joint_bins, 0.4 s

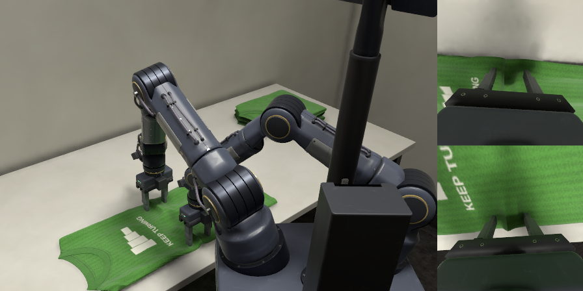R joints -67 86 -11 68 3 44 22, 297 274 17, 0 0 -100, 64 -77 0, 60. L joints 28 50 -4 90 -27 33 -148, 461 415 16, 0 0 -100, 65 -76 0, 59. Torso joints 585. Base. Camera -812 289 961, 87 -5 -49, -3 -100 4

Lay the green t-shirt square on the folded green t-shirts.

126 129 128 126 128 129 130 110 127 127 123 130 134 125 122 111 128 128 128 128
